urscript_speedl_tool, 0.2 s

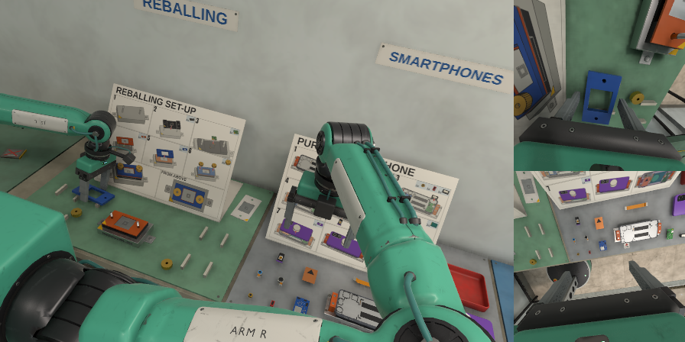R 179 537 511, 0 100 0, 95 0 -33, 110. L -392 770 824, -17 97 -17, -34 -22 -92, 72. Base. Camera 793, 7 61 79, 99 -11 0

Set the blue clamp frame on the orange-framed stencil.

speedl(in_tool([0.000, 0.000, 0.000, 0.00, 0.00, 0.00]), a=5) # right
rq_move(0) # right
speedl(in_tool([0.000, 0.000, 0.000, 0.00, 0.00, 0.00]), a=5) # left
rq_move(144) # left
set_base([0.000, 0.000, 0.00])
